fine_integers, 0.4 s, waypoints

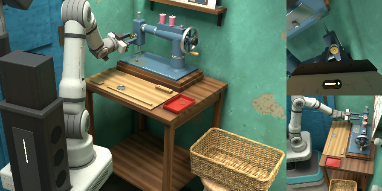R 679 39 169, 96 -30 0, 27 89 38, 33. Base. Camera -974 -716 793, 82 34 -46, 39 -92 1
67905,3881,16940,5282,14827,667,3333,0,0,0

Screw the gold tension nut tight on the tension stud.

67819,3882,16960,-2116,15970,-6658,3333,13,0,0
